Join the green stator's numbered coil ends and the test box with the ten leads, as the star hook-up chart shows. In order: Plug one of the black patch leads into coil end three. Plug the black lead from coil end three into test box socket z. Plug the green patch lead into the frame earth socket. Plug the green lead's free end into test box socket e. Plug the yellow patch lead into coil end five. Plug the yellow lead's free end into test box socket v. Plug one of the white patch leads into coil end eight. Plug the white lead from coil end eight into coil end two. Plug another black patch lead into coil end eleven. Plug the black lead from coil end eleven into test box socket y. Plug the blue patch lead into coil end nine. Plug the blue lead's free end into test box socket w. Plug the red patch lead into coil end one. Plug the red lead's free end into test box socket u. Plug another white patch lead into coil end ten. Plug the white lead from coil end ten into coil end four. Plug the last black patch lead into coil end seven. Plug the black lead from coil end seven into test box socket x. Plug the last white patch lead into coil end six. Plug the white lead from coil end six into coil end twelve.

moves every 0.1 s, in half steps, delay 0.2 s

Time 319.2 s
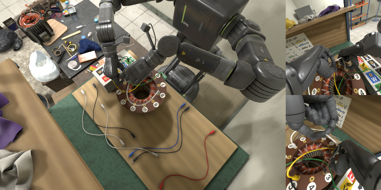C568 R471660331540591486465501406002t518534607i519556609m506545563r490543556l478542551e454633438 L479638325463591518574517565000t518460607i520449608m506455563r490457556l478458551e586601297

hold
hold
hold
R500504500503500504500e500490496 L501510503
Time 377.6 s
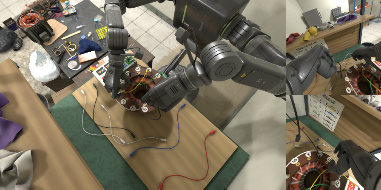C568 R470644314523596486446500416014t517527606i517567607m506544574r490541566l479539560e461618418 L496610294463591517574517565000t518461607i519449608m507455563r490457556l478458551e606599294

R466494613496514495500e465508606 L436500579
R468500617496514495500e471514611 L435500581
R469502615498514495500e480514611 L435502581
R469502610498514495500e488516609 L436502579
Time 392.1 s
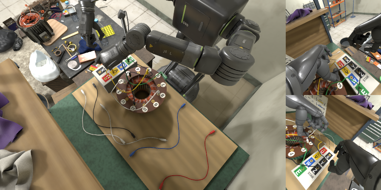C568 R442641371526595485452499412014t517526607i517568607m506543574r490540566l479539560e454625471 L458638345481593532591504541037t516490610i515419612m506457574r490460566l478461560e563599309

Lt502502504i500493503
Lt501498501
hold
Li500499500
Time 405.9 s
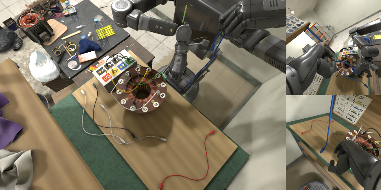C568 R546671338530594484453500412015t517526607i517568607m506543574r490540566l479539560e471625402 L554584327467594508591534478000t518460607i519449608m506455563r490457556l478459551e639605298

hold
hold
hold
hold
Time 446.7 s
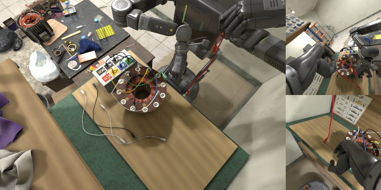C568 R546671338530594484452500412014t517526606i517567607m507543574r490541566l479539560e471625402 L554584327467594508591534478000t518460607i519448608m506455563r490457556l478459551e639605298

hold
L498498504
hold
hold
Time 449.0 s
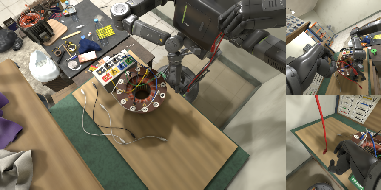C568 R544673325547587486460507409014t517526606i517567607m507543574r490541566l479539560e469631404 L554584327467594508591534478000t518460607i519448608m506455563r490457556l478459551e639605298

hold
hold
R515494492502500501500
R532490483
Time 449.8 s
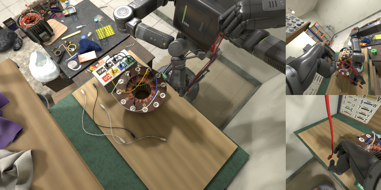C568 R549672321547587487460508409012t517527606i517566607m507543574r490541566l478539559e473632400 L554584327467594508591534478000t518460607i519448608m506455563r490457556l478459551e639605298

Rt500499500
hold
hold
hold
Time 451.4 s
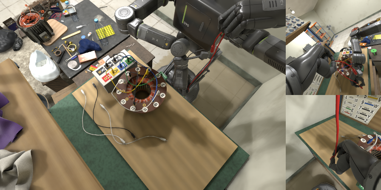C568 R551671321548587487460508409000t517534607i518557609m506543573r490541566l479539559e474631398 L554584327467594508591534478000t518460607i519448608m506455563r490457556l478459551e639605298

Rt502512492i503488491m501500497r500500497l500500498
Rt503517489i504484488l500500497
Rm500500497r500500497
Rt502515492i503487491m500500497r500500497l501501498
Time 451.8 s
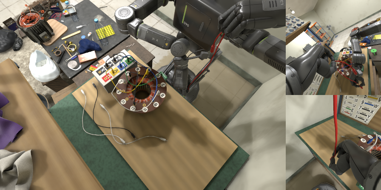C568 R551671321548587487460508409001t517534607i518555609m507543571r490541563l479539557e474631398 L554584327467594508591534478000t518460607i519448608m506455563r490457556l478459551e639605298

Rt501510495i502491495m500500497l501501498
Rm500500497r500500497l500501498
Rm500500497l500500498
R499494502t501509495m500500497r500501497l500500498 L497498501
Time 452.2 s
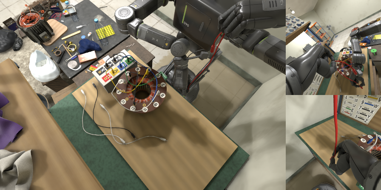C568 R551671321548587487460508409000t517534607i519555609m507543568r490541561l479540555e474631398 L554584327467594508591534478000t518460607i519448608m506455563r490457556l478459551e639605298

R495468502502502501500e500472500 L484506496503496499500
R489436503501506503500m500501498r499501498l500501498e503450499 L468512488505490498500
R485406503502510505500t501510495i501490494r499501498e504432500 L456520484508484497500
R482394504503512508500t501509495i501491494e509428500 L449522480508482497500
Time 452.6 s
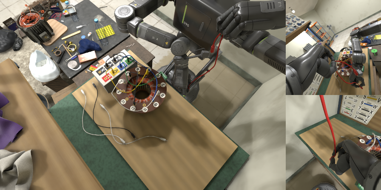C568 R550667321547587487459509409000t517534607i519556609m507543565r490541558l479540553e474630398 L552585326467594508592534480000t518460607i519448608m506455563r490457556l478459551e638605298

R473386504503512508500t501510495i502490494m500501499r500501499l500501499e508424506 L443524479510480498500
R461394505503512508500t501509495i502491494r500501499 L440526477510478498500
R434422506503512506500 L439528475510478498500
R407452505503512506500 L436526476510478498500e480492496
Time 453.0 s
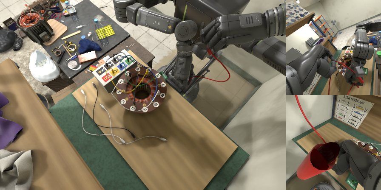C568 R546647321542590485452508413001t517534607i519555609m507545563r490542556l478542551e476615399 L542590321467594510594533495000t518460607i519448608m506455563r490457556l478459551e635605297

R389482505502510505500t502510495i502490494 L436526476510478498500
R385492505502510505500i502491495 L438524476510478498500
R385498508502510505500t501509495 L439526475510478498500
R388498507501508507500i500491494e470502548 L441526474510476498500
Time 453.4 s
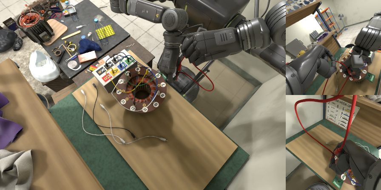C568 R523638321536592483444507418001t518534607i521555609m507545563r490543556l478542551e469611409 L527597315467594513594531514000t518460607i519448608m506455563r490457556l478459551e628603295

R388498507501508507500e474502545 L441526474509476500500
R385496508502510505500 L441526476509478500500
R387502509502510505500 L440530477510478498500
R385498505502510505500 L438526476510478498500
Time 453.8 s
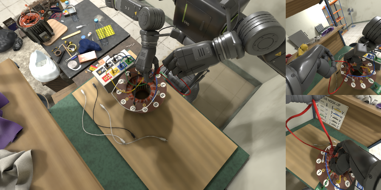C568 R503638322531593482439505421001t518534607i520555609m507545563r490543556l478542551e464611416 L516601310466593514591529529000t518460607i519448608m506455563r490457556l478459551e624601295

R386498506501510507500t501511494i500489493 L439526475510478498500
R391506506501510507500t502512494 L439526475510478498500
R415536507503512508500i499488492 L441526476510478498500
R441570505503514508500t503514492i495489491e490528511 L442524477510478498500
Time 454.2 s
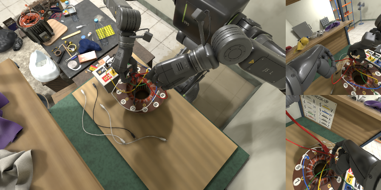C568 R479638323527595482434504425000t517534607i525554609m507545563r490543556l478542551e460614423 L504608304465592516586525545000t518460607i519448608m506455563r490457556l478459551e614600294

R473586504502510505500t502511494i498491494e492532507 L446524478510480498500e453494507
R492582503502508505500t502512494i501489494 L452522479507482499500
R503564499i502488493 L458512485506484501500
R504548497t502514492i502487492 L468514488505486498500
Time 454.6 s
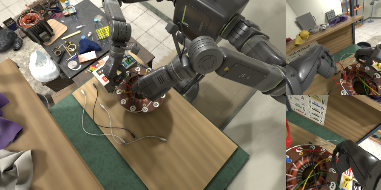C568 R468653323521596482428503431000t517540604i520549606m507545563r490543556l478542551e458619426 L492614299465592518579519558000t518460607i519448608m506455563r490457556l478459551e604600294

R502524488t503516491i503486490 L481508492503490499500
R502508479 L492502498
R502500479
Rt503516490i503485489
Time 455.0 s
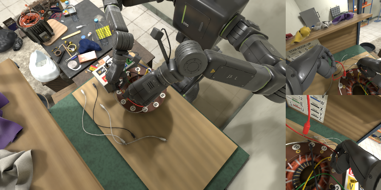C568 R468662321520596482427502432000t517540606i520549607m507545563r490543556l478542551e458624425 L486616296464592517574517565000t518460607i519448608m506455563r490457556l478459551e598599295

hold
R501496503
Rt503517490
R501498503
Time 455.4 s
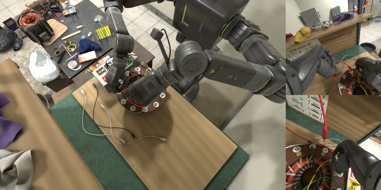C568 R469662319520596482427502432000t517540606i520549607m507545563r490543556l478542551e459624422 L486616296463591517574517565000t518460607i519448608m506455563r490457556l478459551e597599295

Rt503517489
Ri503485488
hold
hold
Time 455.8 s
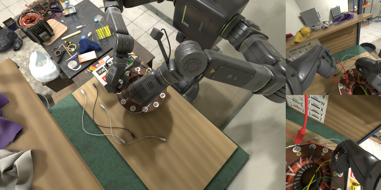C568 R469662319520596482427502432000t517541606i520549607m507545563r490543556l478542551e459624422 L486616296463591517574517565000t518460607i519448608m506455563r490457556l478459551e597599295

hold
hold
hold
hold
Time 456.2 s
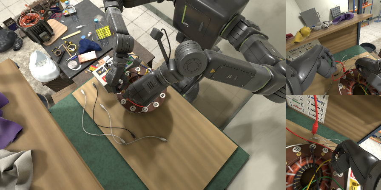C568 R469662319520596482427502432000t517541606i520549607m507545563r490543556l478542551e459624422 L486616296463591517574517565000t518460607i519448608m506455563r490457556l478459551e597599295

hold
hold
hold
hold
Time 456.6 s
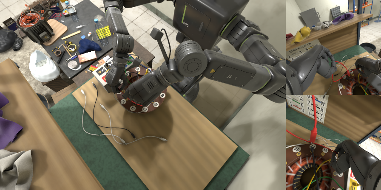C568 R469662319520596482427502432000t517541606i520549607m507545563r490543556l478542551e459624422 L486616296463591517574517565000t518460607i519448608m506455563r490457556l478459551e597599295

hold
hold
hold
hold
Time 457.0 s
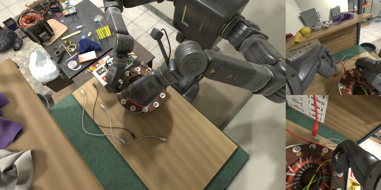C568 R469662319520596482427502432000t517541606i520549607m507545563r490543556l478542551e459624422 L486616296463591517574517565000t518460607i519448608m506455563r490457556l478459551e597599295

hold
hold
hold
hold
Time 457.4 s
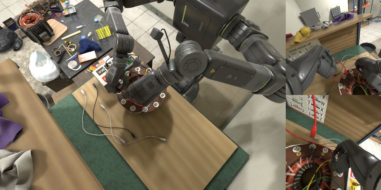C568 R469662319520596482427502432000t517541606i520549607m507545563r490543556l478542551e459624422 L486616296463591517574517565000t518460607i519448608m506455563r490457556l478459551e597599295

hold
hold
hold
hold
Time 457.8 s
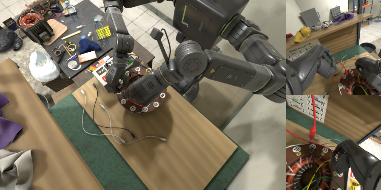C568 R469662319520596482427502432000t517541606i520549607m507545563r490543556l478542551e459624422 L486616296463591517574517565000t518460607i519448608m506455563r490457556l478459551e597599295

hold
hold
hold
hold
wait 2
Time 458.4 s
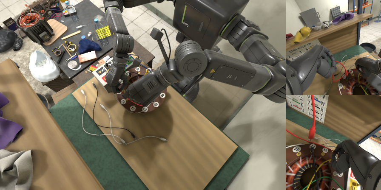C568 R469662319520596482427502432000t517541606i520549607m507545563r490543556l478542551e459624422 L486616296463591517574517565000t518460607i519448608m506455563r490457556l478459551e597599295

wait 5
Rt503515492i503487491r500500501l500500501
Rt501501505i499502506m500499504r500499502l500500502
Rt499475516i496526515m500500506r500498505l501497505
Rt499466515i496536514m500499510r500498509l501497507
Rt498468510i497531508
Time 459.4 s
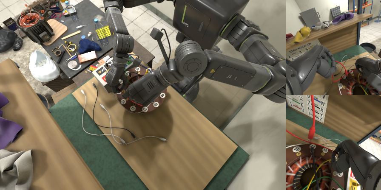C568 R469662319520596482427502432000t516540610i519551612m507544565r490542557l478542552e459624422 L486616296463591517574517565000t518460607i519448608m506455563r490457556l478459551e597599295

Ri499518502m500499505l500499504
Rr500500502l500500502
hold
hold
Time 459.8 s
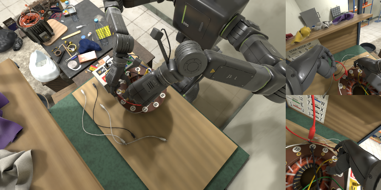C568 R469662319520596482427502432045t515506623i515587624m507543574r490540565l478539559e459624422 L486616296463591517574517565000t518460607i519448608m506455563r490457556l478459551e597599295

hold
Rt500499500
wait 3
L500492504
L499480511496504503500
L498468517494506503500
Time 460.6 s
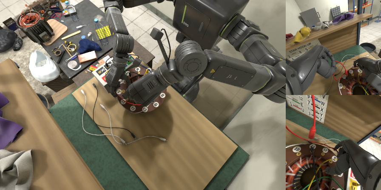C568 R469662319520596482427502432047t515504623i515589624m507543574r490540566l478539560e459624422 L486616296463591517574517565000t518460607i519448608m506455563r490457556l478459551e597599295

L499464520492508503500
L500462518492506503500
L498464517492506503500
R498492504 L498462517492506503500
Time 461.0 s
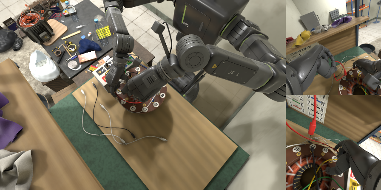C568 R469662319520596482427502432047t515504623i515589624m507543574r490540566l478539560e459624422 L485611298463591515576521562000t518460607i519448608m506455563r490457556l478459551e597597296

R497478505 L498464517494508503500
R494464508 L501464516494508503500
R494458511 L500464518492506503500
R494460511 L500464518492506503500
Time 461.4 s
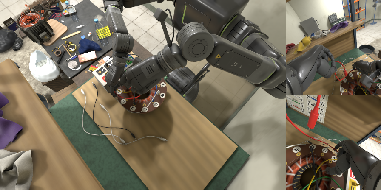C568 R468660319520596482427502432047t515504623i515589624m507543574r490540566l478539560e459624422 L485604301462592512578525557000t518460607i519448608m506455563r490457556l478459551e596595297

R493462510 L498466517492506503500e497484510
R494468508 L500472513494506503500
R498480504 L500484509
hold
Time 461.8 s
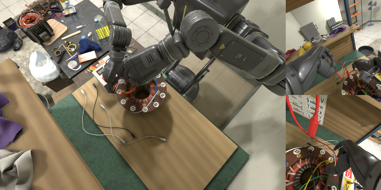C568 R467653320520596482427502432047t515504623i515589624m507543574r490540566l478539560e459620423 L484598304460591509580530552000t518460607i519448608m506455563r490457556l478459551e595592299

L502498501
hold
hold
hold
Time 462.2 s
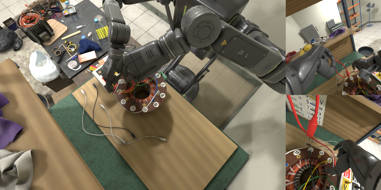C568 R466650321520596482427502432047t515504623i515589624m507543574r490540566l478539560e459619423 L484596304460591508581531550000t518460607i519448608m506455563r490457556l478459551e595591299

L503496504
hold
hold
hold
R493490526t500503496i500495492
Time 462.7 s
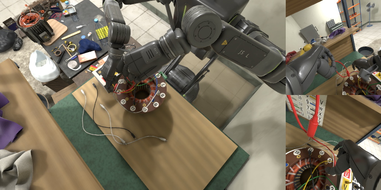C568 R467650321520596482427502432047t515504623i515589624m507543574r490540566l478539560e459619423 L484596304460591508581531550000t518460607i519448608m506455563r490457556l478459551e595591299

R487482547t500507490i500492488
R483476563t501511488i500494492e483488559 L503498504
R484476564500498500500t500507498i500496500m500500499r500500499l501500499 L501494507
R493474557498490499500t500500497i500499497m499500500r499500500l501500500 L490482515498502504500
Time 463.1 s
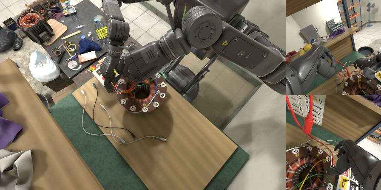C568 R465649325520596482427502432040t515508619i515583617m507543574r490540566l478539560e457619427 L484596304460591508581531550000t518460607i519448608m506455563r490457556l478459551e595591299

R503478547497480496500t501503493i501494493r500500501 L477468526495504506500
R515480528494472495500t502509492i502492493m500500501r500500501 L471458534493506510500
R522484514494468495500t501510495i501491497 L470454536492506511500
R529486504494466495500t501509498i501494499 L471454534492506511500
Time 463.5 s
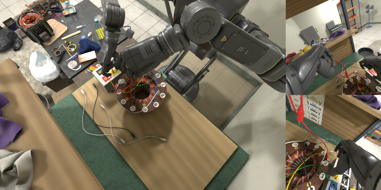C568 R464644336522596482432501427032t516514612i515578611m506543574r490540566l479539559e455618439 L482593307458590508581533549000t518460607i519448608m506455563r490457556l478459551e593590300

R527488501496470495500t500501499i501495500 L473454533493506510500
R518492500496482498500t500499500 L478456529494504508500
R508494502498492499500t500499500 L482456526495504506500e479478523
Rt501503500 L485456524495504506500
